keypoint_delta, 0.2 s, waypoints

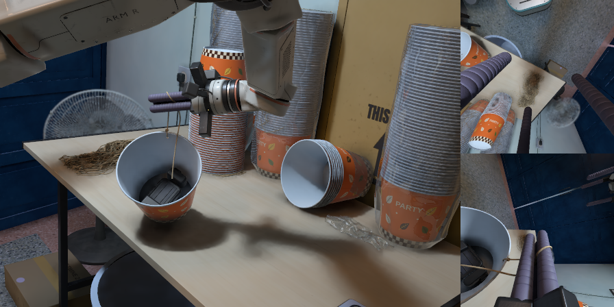R -130 229 975, -92 25 29, -35 -86 -38, 8. L -465 64 1089, 0 100 0, -99 0 14, 116. Camera 502, 3 31 95, 99 -10 0

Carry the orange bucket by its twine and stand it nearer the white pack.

R507488492497494496502507501 L500500500501501501501501501
